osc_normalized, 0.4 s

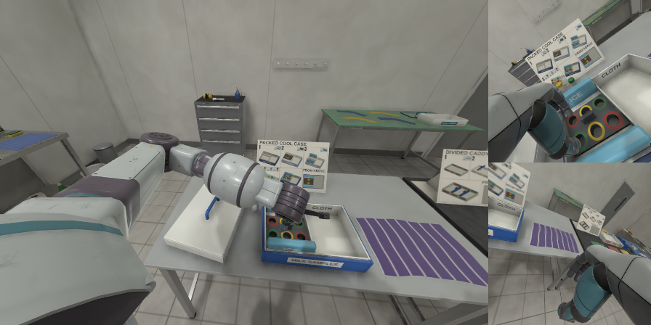R 460 -424 231, 0 1 -100, 100 0 0, 60, tips 22 18 153, 30 98 155, 6 98 155. L 564 195 149, -2 1 -100, -84 -54 1, 49, tips 21 -23 153, 30 -93 155, 5 -93 154. Base. Head 39 34. Camera 151 56 698, 65 52 -56, 63 -78 0

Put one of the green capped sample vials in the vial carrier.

[0.000, 0.000, 0.000, 0.000, 0.000, 0.000, 0.00, 0.000, 0.000, 0.000, 0.000, 0.000, 0.000, 0.000, 0.000, 0.000, 0.231, 0.523, -0.001, -0.007, -0.008, 0.013, 0.17, 0.000, 0.000, 0.000, 0.000, 0.000, 0.000, 0.000, 0.000, 0.000, 0.000, 0.000, 0.000, 0.000, 0.000]
